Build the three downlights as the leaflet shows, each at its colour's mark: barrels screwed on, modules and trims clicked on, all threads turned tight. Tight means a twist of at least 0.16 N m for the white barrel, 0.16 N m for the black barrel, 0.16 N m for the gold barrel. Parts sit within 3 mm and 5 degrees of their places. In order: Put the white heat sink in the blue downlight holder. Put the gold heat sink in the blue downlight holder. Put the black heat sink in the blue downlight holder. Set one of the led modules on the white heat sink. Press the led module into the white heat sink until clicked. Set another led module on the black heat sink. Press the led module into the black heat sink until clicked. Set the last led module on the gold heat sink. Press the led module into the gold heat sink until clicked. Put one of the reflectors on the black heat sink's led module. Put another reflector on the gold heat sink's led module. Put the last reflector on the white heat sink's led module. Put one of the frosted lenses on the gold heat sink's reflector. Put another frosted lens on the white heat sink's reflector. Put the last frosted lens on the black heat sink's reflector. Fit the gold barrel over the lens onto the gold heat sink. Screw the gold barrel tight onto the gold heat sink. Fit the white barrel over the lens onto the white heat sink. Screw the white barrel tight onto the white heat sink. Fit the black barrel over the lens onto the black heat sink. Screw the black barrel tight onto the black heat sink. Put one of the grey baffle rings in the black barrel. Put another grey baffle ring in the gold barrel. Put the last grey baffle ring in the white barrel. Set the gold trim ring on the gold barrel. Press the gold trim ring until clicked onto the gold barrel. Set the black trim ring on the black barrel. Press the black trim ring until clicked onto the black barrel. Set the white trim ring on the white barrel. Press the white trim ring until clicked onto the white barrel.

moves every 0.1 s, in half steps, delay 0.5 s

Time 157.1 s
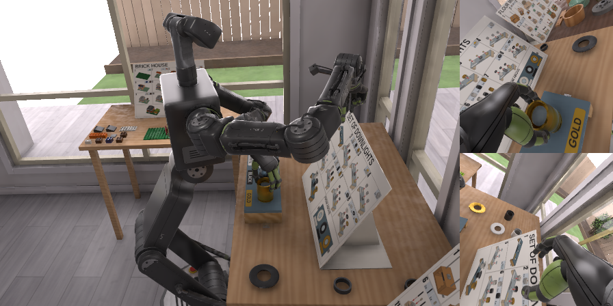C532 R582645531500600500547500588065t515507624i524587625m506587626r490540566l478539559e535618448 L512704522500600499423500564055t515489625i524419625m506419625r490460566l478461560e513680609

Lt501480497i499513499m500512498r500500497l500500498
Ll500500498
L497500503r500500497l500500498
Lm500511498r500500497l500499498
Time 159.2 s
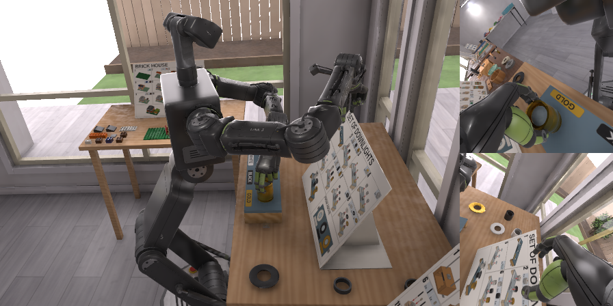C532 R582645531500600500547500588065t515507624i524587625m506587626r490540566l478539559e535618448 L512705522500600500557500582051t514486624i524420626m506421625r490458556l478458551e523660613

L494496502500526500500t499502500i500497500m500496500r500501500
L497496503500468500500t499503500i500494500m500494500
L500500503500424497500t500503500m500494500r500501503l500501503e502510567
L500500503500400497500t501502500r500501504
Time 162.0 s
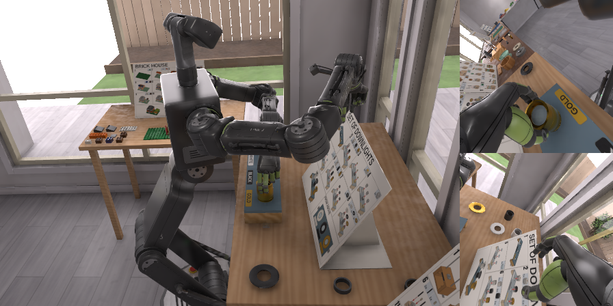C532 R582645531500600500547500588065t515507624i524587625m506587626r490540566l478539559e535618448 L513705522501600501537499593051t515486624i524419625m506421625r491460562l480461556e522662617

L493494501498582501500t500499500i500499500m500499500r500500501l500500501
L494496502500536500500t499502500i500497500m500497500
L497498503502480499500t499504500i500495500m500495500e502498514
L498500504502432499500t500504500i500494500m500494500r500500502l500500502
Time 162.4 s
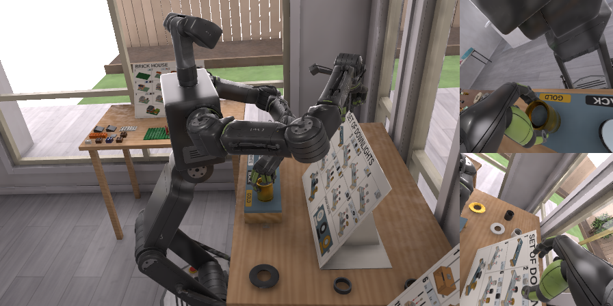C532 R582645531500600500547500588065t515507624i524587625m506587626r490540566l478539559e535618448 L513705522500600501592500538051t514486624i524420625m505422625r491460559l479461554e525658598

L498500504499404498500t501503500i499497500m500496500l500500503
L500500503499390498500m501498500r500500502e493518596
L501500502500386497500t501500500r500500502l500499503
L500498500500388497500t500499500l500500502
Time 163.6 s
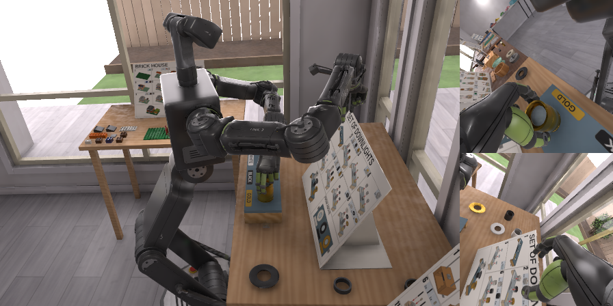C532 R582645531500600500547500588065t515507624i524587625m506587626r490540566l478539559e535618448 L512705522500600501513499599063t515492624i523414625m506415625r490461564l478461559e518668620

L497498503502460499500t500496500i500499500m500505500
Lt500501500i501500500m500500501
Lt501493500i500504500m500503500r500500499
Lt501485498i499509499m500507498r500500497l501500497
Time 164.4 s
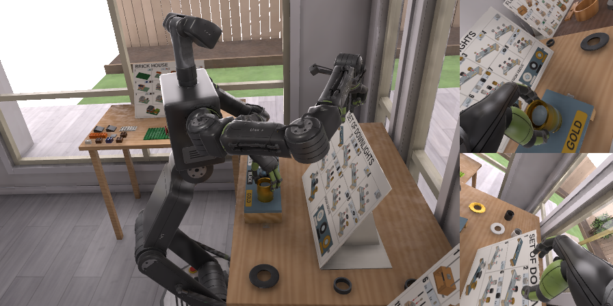C532 R582645531500600500547500588065t515507624i524587625m506587626r490540566l478539559e535618448 L512705522500600500422500563055t515488625i524417625m506419626r490460566l478461559e511682608

L496498501500604503500m500511498r500500497l500500498
L496498501500606503500r500500497l500500498e529434536
L494498502498602501500e535426512
L493498501500600503500r499499497l500499498e540416492
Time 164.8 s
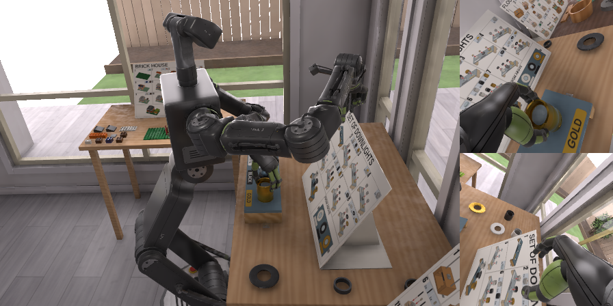C532 R582645531500600500547500588065t515507624i524587625m506587626r490540566l478539559e535618448 L512705522500600500433500574051t515485624i524419625m506420625r490460563l479461556e513680613

L493498501500600503500
L494498502500602503500
L494498502500608503500r500499499l500499499
L494496502500614503500
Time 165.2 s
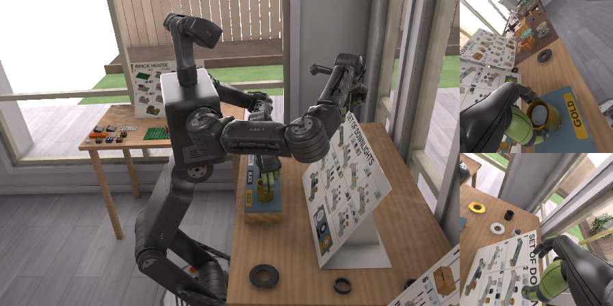C532 R582645531500600500547500588065t515507624i524587625m506587626r490540566l478539559e535618448 L513705522501600501500499600051t515485625i524419625m506420625r491460559l479460554e519666621

L494496502500614503500e509484397
L493496501500604503500t501489499i500505500m500505499
L493496501501586502500t500499500i500499500m500499500
Lt500501500i500497500m500497500
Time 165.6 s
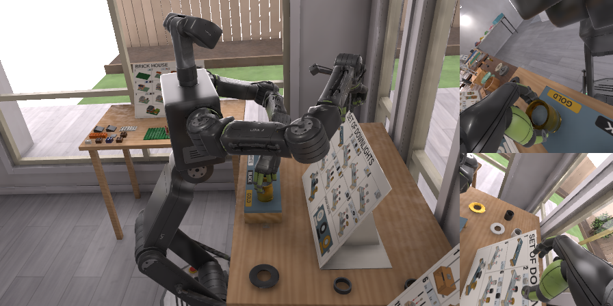C532 R582645531500600500547500588065t515507624i524587625m506587626r490540566l478539559e535618448 L512705522501600500567499574050t514485625i524420626m506421625r490459557l479459552e524659610

L497498503500486500500t499503500i500495500m500495500e502498509
L498500504500436497500t500505500i500494500m500494500r500501502l500501502
L501500504500404497500i500497500m500496500r500503503l501502503
L500500503499390498500r500501506l501502506
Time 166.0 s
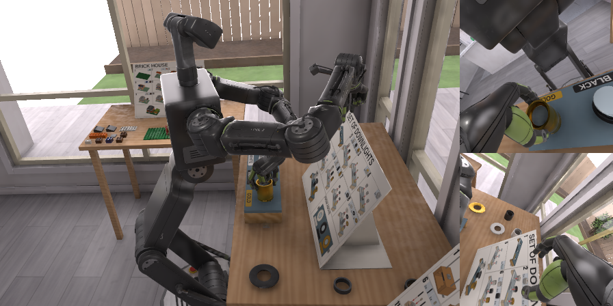C532 R582645531500600500547500588065t515507624i524587625m506587626r490540566l478539559e535618448 L512705522500600500600500505051t515487625i524420626m506421625r490458557l478459551e525656591

L501500502499384498500t501500500e491504597
L498500501499388498500r500500503
L500498500499398498500r500500502l500500502
L497498500499402498500t500499500r500500502l500500502e475538548
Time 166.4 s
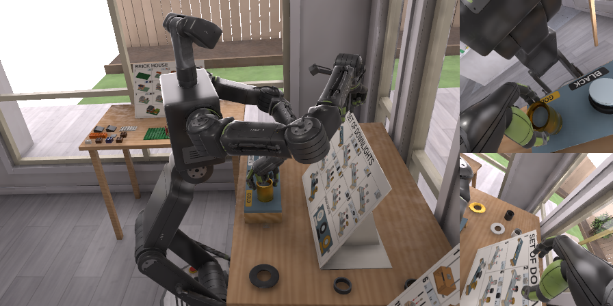C532 R582645531500600500547500588065t515507624i524587625m506587626r490540566l478539559e535618448 L512705522500600501597499523062t514492625i524414626m506415625r490459558l478459552e525657600

L498498501497400497500r500500502e458586525
L500500503497396497500r500500502e458590507
L500500503500392497500
L498498501500390497500t500497500i500504500m500505500
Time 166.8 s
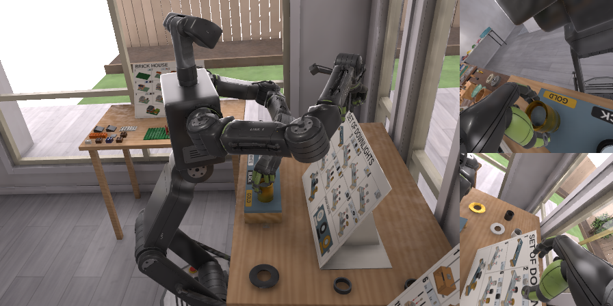C532 R582645531500600500547500588065t515507624i524587625m506587626r490540566l478539559e535618448 L512705523500600501550499587063t515493625i524414626m506415625r490460563l479461557e523657618

L497496500499404496500
L498496501499426496500t500497500i500504500m500505500
L498498501500480497500t500497500i500505500m500505500
L497500503502536499500t500497500m501500500
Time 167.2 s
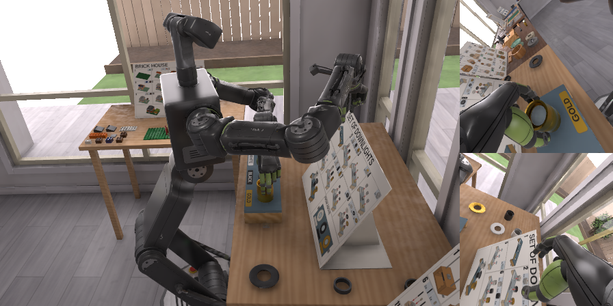C532 R582645531500600500547500588065t515507624i524587625m506587626r490540566l478539559e535618448 L512705523499600500478499598063t515492625i524414626m506415625r490460565l479461559e516673619

L498500504503580500500t500501500i500501500m500499500
L497498503501602502500t500494499i500503499m500503499r500499499
L496496501500606503500t501487498i499508499m500508498r500500497l500500498
L494496500500600503500t501480497i499512499m500511498l501500497e527436513
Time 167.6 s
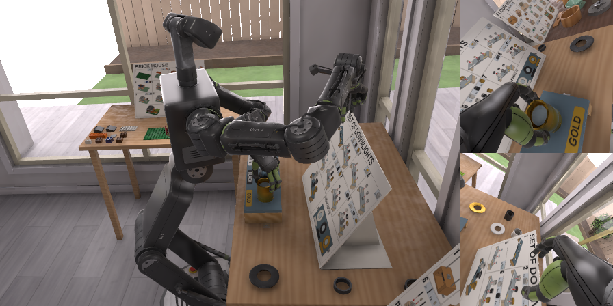C532 R582645531500600500547500588065t515507624i524587625m506587626r490540566l478539559e535618448 L512705522500600499426500568056t515489625i524418626m506419625r490460566l479461559e513680611

L494496500500598503500r500500497
L496496501500600503500t501481497i499513499m500512498r500500497l501499497
L496496501498602504500m500511498r500500497
L494496502498606504500r500500497l500500498
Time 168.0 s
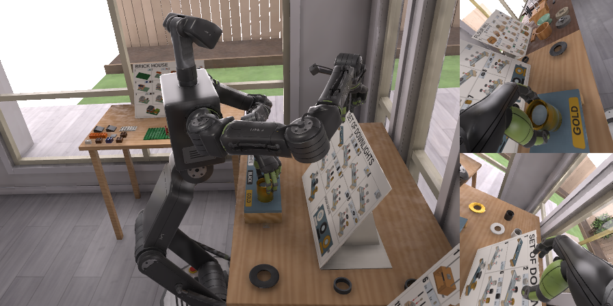C532 R582645531500600500547500588065t515507624i524587625m506587626r490540566l478539559e535618448 L513705522500600501476499597053t515487624i524418625m506420625r490460565l479461559e517670620

L494496502498612501500t502480497r500500497l500500498e518480413
L494496500498614501500
L494496500500608503500t500486498i500507499m500506499
L494496502500592503500t497497500i500502500m500501500r500500501l500500501
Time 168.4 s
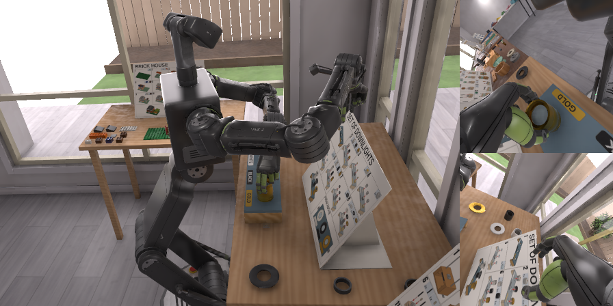C532 R582645531500600500547500588065t515507624i524587625m506587626r490540566l478539559e535618448 L512705522500600501547499588051t515486624i524420626m506421625r490460561l479460556e522661615

L497498503500492500500t494501500i500498500m501497500
Lt494503500i500496500m501496500
L500498506499478498500t497504500i500493500m500494500r500500501l500500501
Li500496500m500494500r500500503l500500502
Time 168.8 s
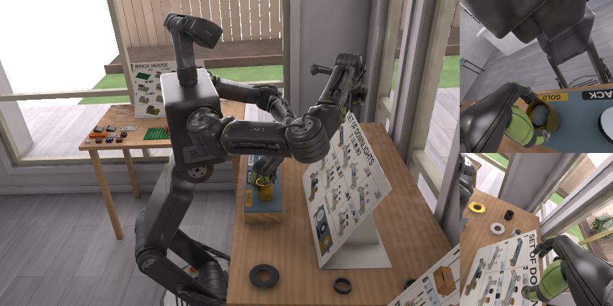C532 R582645531500600500547500588065t515507624i524587625m506587626r490540566l478539559e535618448 L512705522500600500596500527051t520487624i523420626m506423625r491460558l479460553e525658596

Lm500497500r500499503
L499500498t499500500r500499503
L499500498r499499503l500500502
L497498500500498500500t500499500r499500502
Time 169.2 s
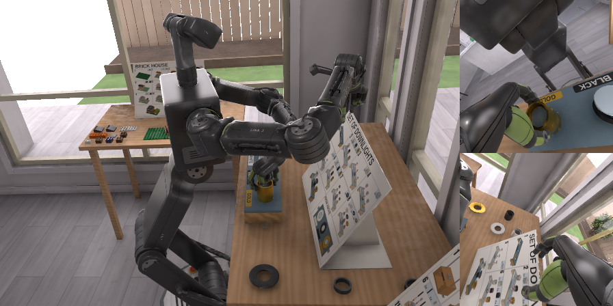C532 R582645531500600500547500588065t515507624i524587625m506587626r490540566l478539559e535618448 L512705522500600500598500521057t515490625i523418626m506419625r491460560l479460554e524659597

L498498501500482500500r500500502e502496514
L498498501499458498500r500500502l500500502
L500500503500426497500i501500500
L500500503500402497500
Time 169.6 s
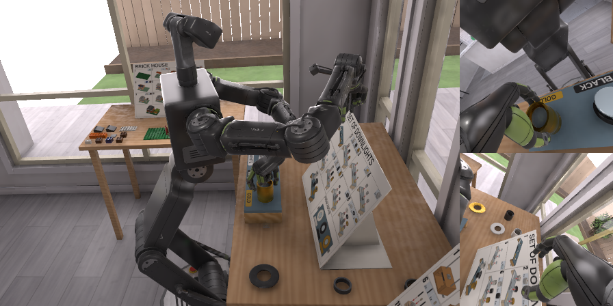C532 R582645530500600500547500588065t515507624i524587625m506587626r490540566l478539559e535618448 L512705522500600500598500522063t515492625i523415626m506415625r491460563l478460556e524659596

L500500503499396498500l501501501
L498498501499398498500
L496500501499400498500e475536551
L496500501499398498500e457582529
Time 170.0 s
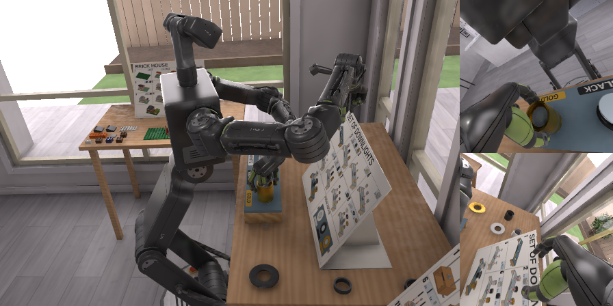C532 R582645531500600500547500588065t515507624i524587625m506587626r490540566l478539559e535618448 L512705521501600500591499542062t515492625i523415626m506415625r490459566l478460559e524659604

L498500501499394498500e456588507
L500498503499392498500
L500498503499398498500t500496500i500504500m500505500
L498498501500416497500
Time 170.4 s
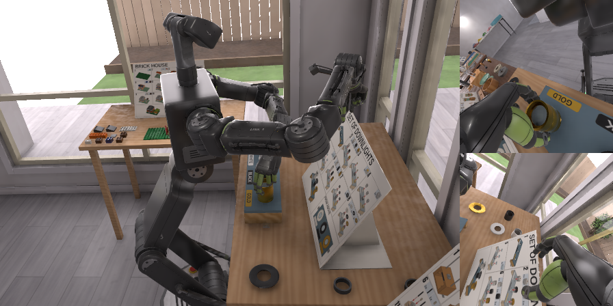C532 R582645531500600500547500588065t515507624i524587625m506587626r490540566l478539559e535618448 L513705522501600501537499593062t515492625i524415626m506415625r490459566l479461560e521663618

L498498501500440497500t500496500i500504500m500505500
L498498501502470499500t500496500i500505500m500505500
L497500503502490499500t500501500i500505500m500505500
Li500501500m500501500
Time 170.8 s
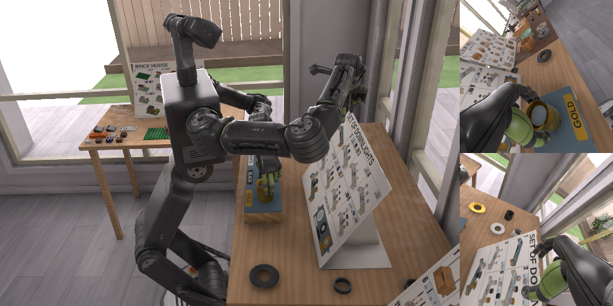C532 R582645531500600500547500588065t515507624i524587625m506587626r490540566l478539559e535618448 L512705522500600500463500593062t515492625i524415626m506415625r490459566l479461560e513678617

Lt501494499i499502499m500503499r500500499l500500499
L497500503501510502500t501485498i499506499m500506498r500500497l500500497
L497500503501536502500t502478497i499511498m500510497l501500497
L498498501500560500500t501480498r500500497
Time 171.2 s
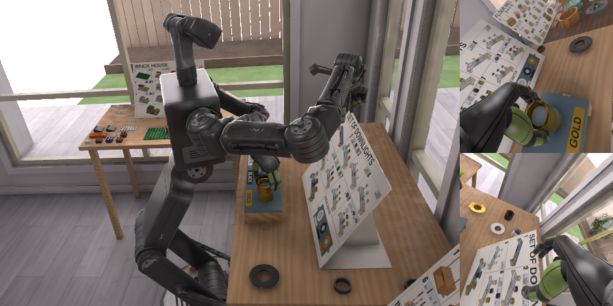C532 R582645531500600500547500588065t515507624i524587625m506587626r490540566l478539559e535618448 L513705521500600499432500574054t514489625i524420626m506421626r490459566l479461560e511682611

L497498500500570500500t499480497i499512499m500511498r500500497l501499497
L497498503500492500500t494480497m501511498
Lt490480497r500500497l500500498
Lr500500497l500500498
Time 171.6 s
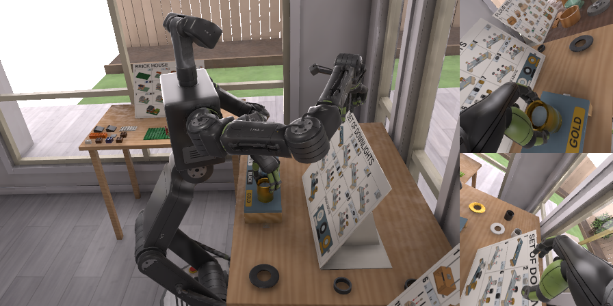C532 R582645531500600500547500588065t515507624i524587625m506587626r490540566l478539559e535618448 L513705522500600500436500577052t515487624i524420625m506422625r490460564l479461558e512680613

L501500504
Li499510499r500499497l500499498
R500500506 Lt497484498i499508499m500510498
R502502517 Lt499494500i500503500m500504500r499500500l501500500
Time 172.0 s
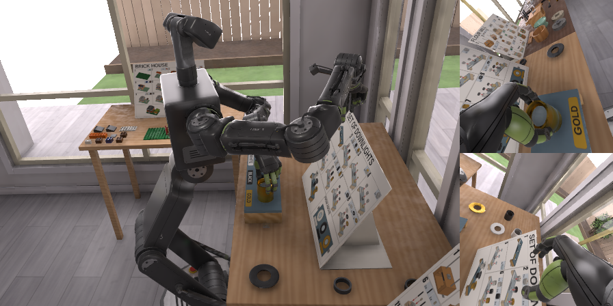C532 R582645531500600500547500588065t515507624i524587625m506587626r490540566l478539559e535618448 L512705522500600500449500586050t518487624i524422625m506421625r490460561l479460555e513679615

R507504536500502500500 Lt500501500i500499500m500499500r500501502l500501501
R517510565500506500500 L501500504t500503500i500497500m500497500
R525514590499510498500 L501496504t499500500i500499500m500499500
R529518607499516498500 L500482503t499502500i500498500m500498500
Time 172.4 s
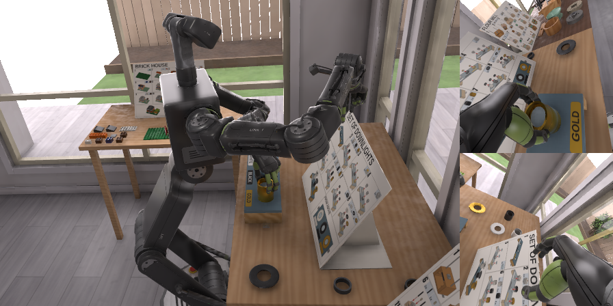C532 R582645531500600500547500588065t515507624i524587625m506587626r490540566l478539559e535618448 L512705522500600500448500585051t516487625i524422625m506421625r490459558l479460552e513679615

R531520616499520498500e537486601 L498468504t499505500i499493500m500494500r500500501l501500501
R531522619502522499500e532486610 L499464514i499492500r500500503l501500503
R531522616500524497500e523492612 L504468529500498500500t500503500i499495500r500500504l500500503
R528526606500524497500e516500608 L514476562500496500500i500499500l500501503
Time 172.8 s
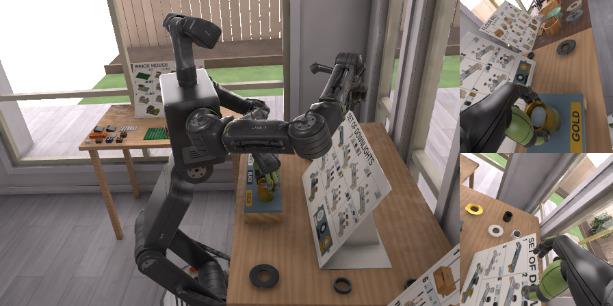C532 R585647541499600500550500587065t515507624i524587625m506587626r490540566l478539559e541617458 L513705522500600500448500585056t516490625i525420626m506419626r490460559l478461553e513679615

R526534594500524497500e510508600 L523484594500494500500r500499503l500500502
R524544585500522497500e503516590 L528492616500492500500t499499500r500500502l500500502
R520554575500522497500e501522587 L531496624500490500500r500500502
R518564567502522499500e497528582 L532498626500488500500l500500502
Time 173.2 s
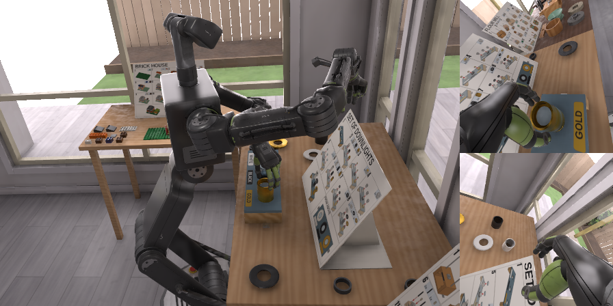C532 R592652565499600500561501579065t515507624i524587625m506587626r490540566l478539559e548615481 L513700524500600500448500585066t515494625i524412626m506414626r490460561l479461555e515676617

R516574558502522499500e494542576 L531500624500488500500
R514582546500520497500e492550567 L531500624500486500500
R510592539500520497500e491568563 L533500624500486500500
R508602530502522499500e490582556 L533502624501486502500
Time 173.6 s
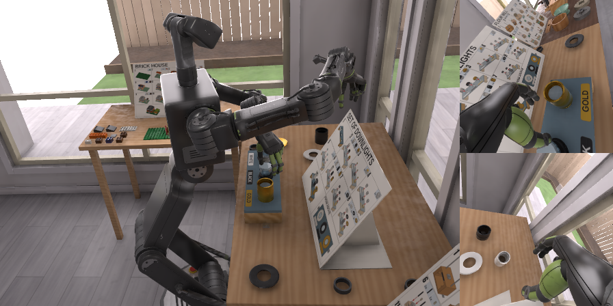C532 R598660585499600499574501568065t515507624i524587625m506587626r490540566l478539559e549617501 L519697544500600500443500582066t515494625i524412626m506413626r490460565l478461558e506672640

R506612522502520499500e485582553 L533502624501484502500
R505610512502518499500e481580545 L533500624500486500500
R502602506500514497500e476574537 L532500623500486500500
R498582501500510497500 L532500623500486500500
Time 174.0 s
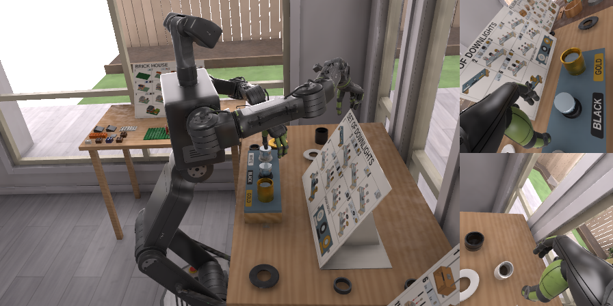C532 R602677597499600499583501555065t515507624i524587625m506587626r490540566l478539559e547628516 L526697572500600500435501576066t515493625i524412626m506413626r490460566l478461560e486664664

R499554498 L532500623500488500500
R499526496 L530502614500492500500
R499506496500500500500 L528500606502494499500
R497498497 L521498580502496499500
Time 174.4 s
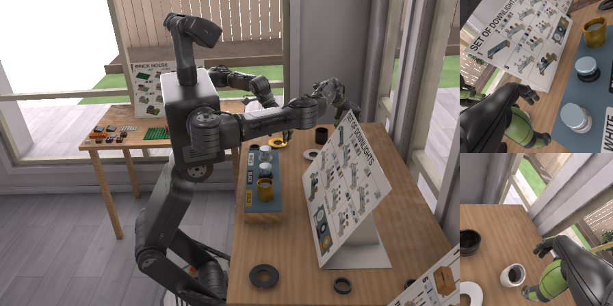C532 R603701602499600500590501543065t515507624i524587625m506587626r490540566l478539559e543644525 L534698599500600500428500569066t515493625i524412626m506413626r490460566l478461560e466654675

L515498554
L507498526500498500500
hold
hold
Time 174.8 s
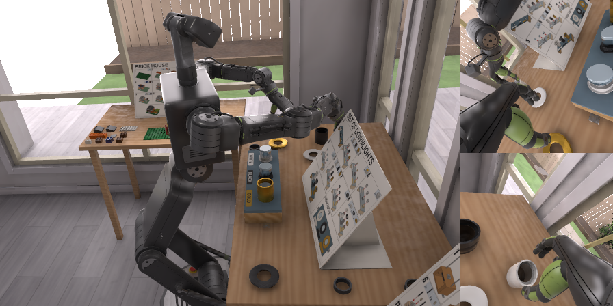C532 R603711603500600500591500540065t515507624i524587625m506587626r490540566l478539559e541649528 L541699625500600499422500563066t515493625i524412626m506413626r490460566l478461560e456648678

hold
hold
hold
R496496495 L500498494
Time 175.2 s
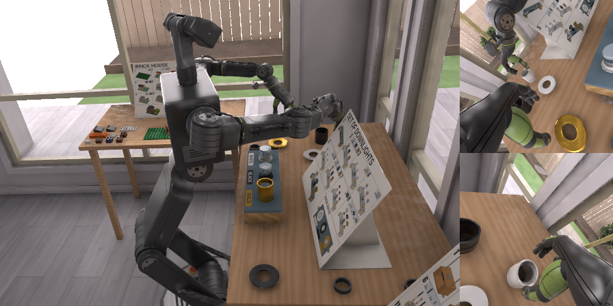C532 R603711603500600499591500540065t515507624i524587625m506587626r490540566l478539559e541649528 L544699636500600499421501561066t515493625i524412626m506413626r490460566l478461560e455648678

R495496494
hold
hold
hold
R499508496 L497498497
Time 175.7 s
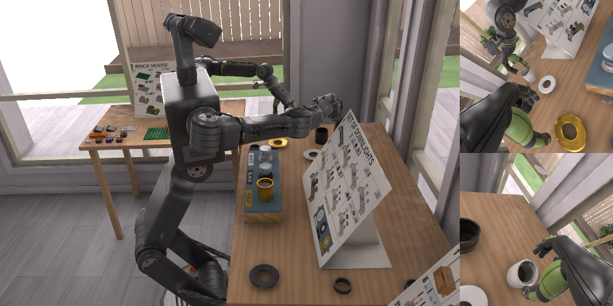C532 R603711603500600500591500540065t515507624i524587625m506587626r490540566l478539559e541649528 L544699636500600500421500561066t515493625i524412626m506413626r490460566l478461560e455648678

R499522496
R499532496
R497534497t500506500i500494500m500495500
R496530495
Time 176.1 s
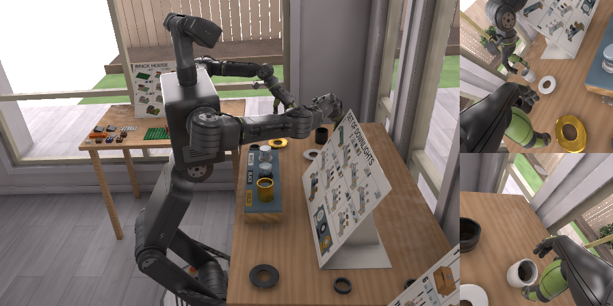C532 R603711602500600499591500540065t515507624i524587625m506587626r490540566l478539559e542649527 L544699636500600500421500561066t515493625i524412626m506413626r490460566l478461560e456648678

R497520497m500495500
R497508497t500504500i500495500m500495500
Rt500499500i500495500m500494500
Ri499500500m500494500
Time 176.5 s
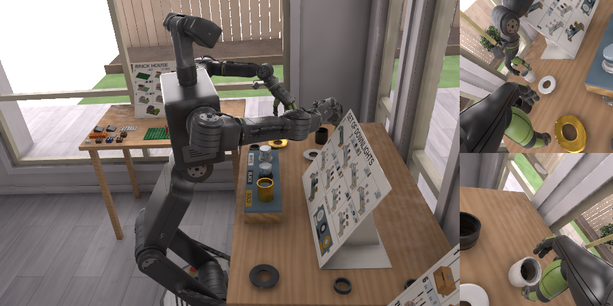C532 R603718602500600499591501540063t515507624i524586625m506586626r490540566l478539559e540652529 L544699635500600500421500561066t515493625i524412626m506413626r490460566l478461560e456648678

Rt500505500i499499500m500498499
Rt500515499i499496500m500497499r500501498l501501498
Rt501523497i499491499m500494498r500500497
R496494495i499490499m500491498l501501497
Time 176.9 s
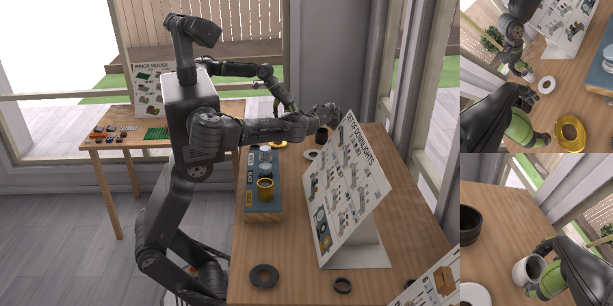C532 R603721602500600499591500540054t515511625i524580625m506580626r490540566l478539559e539654530 L544699635500600500421500561066t515493625i524412626m506413626r490460566l478461560e456648678

R496484495t501521496i499488498m500489497r500500497
R495470497m500488497r500500497l500500498 L500498497
R485452495500494500500l500500498 L514502498
R469442492500486500500m500489498r500500497l500500498e529466454 L535506501500496500500
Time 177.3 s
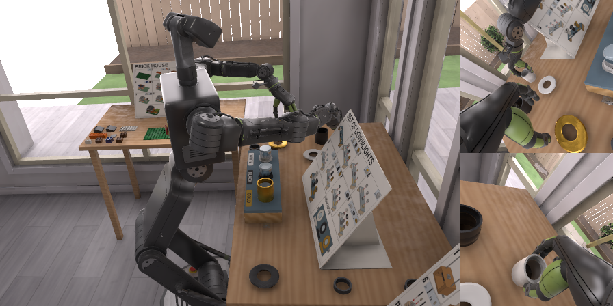C532 R603721602500600499591500540051t515513624i523580625m506580626r490540564l479539558e539654530 L544699635500600500421500561066t515493625i524412626m506413626r490460566l478461560e456648678

R444440487501474502500e533472432 L564514503501484502500
R419442483500460503500r500501497l500501498e530486419 L589522505503474500500
R399444478500446503500e525488412 L606528506502464499500
R390450479501438502500e519484421 L613530508500458497500
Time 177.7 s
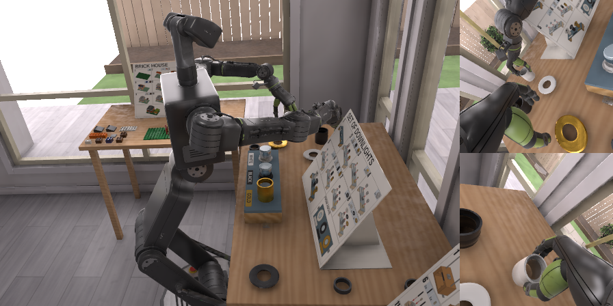C532 R602715602500600499591500542051t515513624i523579625m506579625r490540561l479540555e542652526 L545700636500600500421500561066t515493625i524412626m506413626r490460566l478461560e457649678

R385458477500432500500r500501498l500501499 L609528509500460497500
R385464480498428501500 L597524509502466499500e583516455
R388468480500428503500 L573518505502478499500
R388470480500430503500t502522497r499502499l500500499 L549510502
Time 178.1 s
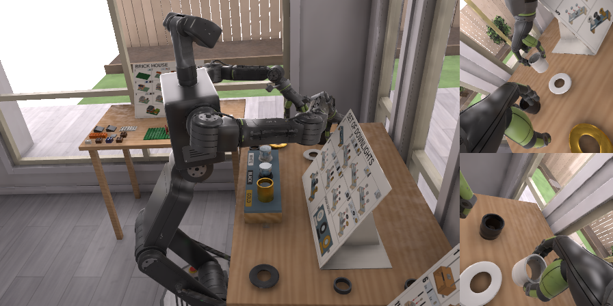C532 R587703599500600500576500565051t515513624i523579625m506579625r490541558l478541552e548647509 L563705637499600500411499546066t515493625i524412626m506413626r490460566l478461560e471656673

R385472480500430503500 L523504502
R380470480500428503500
R378472478500432503500e500496494
R380476477500440503500e501492504 L497498497
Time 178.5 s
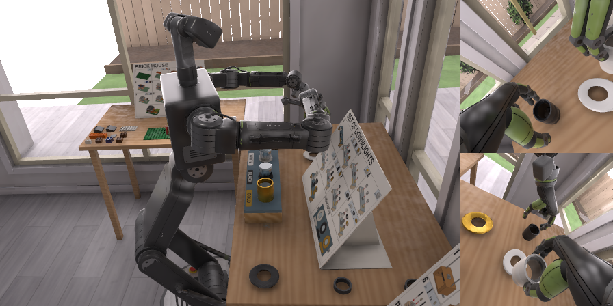C532 R563695595501600500534500594051t515513624i523579625m506579626r490542556l478542551e550644496 L584711639499600500403499525066t515493625i524412626m506413626r490460566l478461560e487660665

R392482479500454503500
R409490483500466503500
R438500490500482503500
R467512492
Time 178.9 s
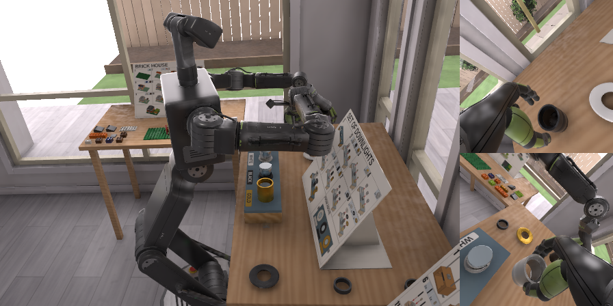C532 R539690591501600500485500599051t516513624i523579625m506579626r489543556l478542551e551643492 L587711640500600500403500524066t515493625i524412626m506413626r490460566l478461560e490660663

R485510495500498500500
hold
hold
hold
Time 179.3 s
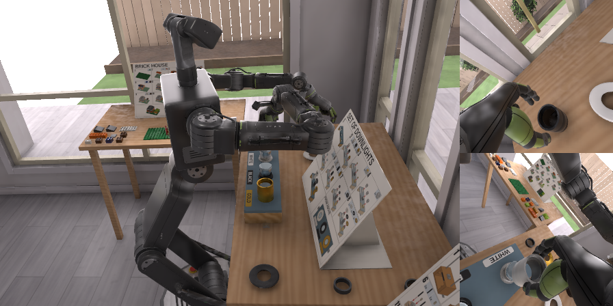C532 R520688587500600500460500592051t516513624i523579625m506579626r489543556l478542551e551643494 L587711640500600500403500524066t515493625i524412626m506413626r490460566l478461560e490660663

hold
hold
R499498498 L497496500
hold
R499498498
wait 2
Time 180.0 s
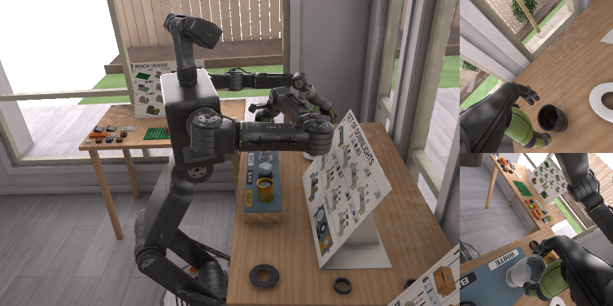C532 R518690587500600500459500591051t516513624i523579625m506579626r489543556l478542551e551644494 L587712640500600500403500524066t515493625i524412626m506413626r490460566l478461560e490660663

R499500498
R501502502
R501506502
R500508500
R499508498502500499500
R497506497
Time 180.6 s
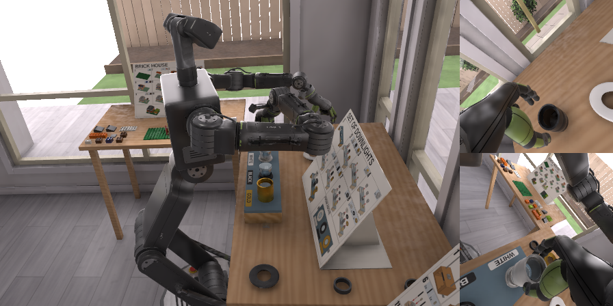C532 R519690587500600500459500591051t516513624i523579625m506579626r489543556l478542551e550644494 L587711640500600500403500524066t515493625i524412626m506413626r490460566l478461560e490660663

R497506497
R497508497
R499508498
R500508497
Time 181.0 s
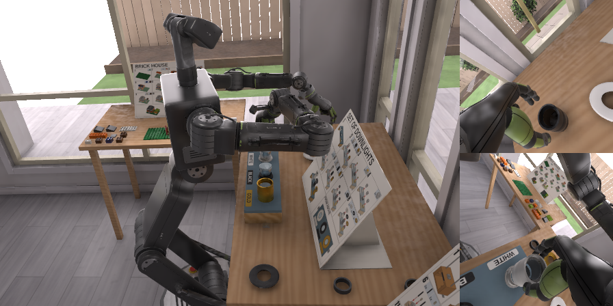C532 R519692588500600500459500591051t516513624i523579625m506579626r489543556l478542551e550645494 L587711640500600500403500524066t515493625i524412626m506413626r490460566l478461560e490660663

R497508497
R497508497
R497508497
R499508498
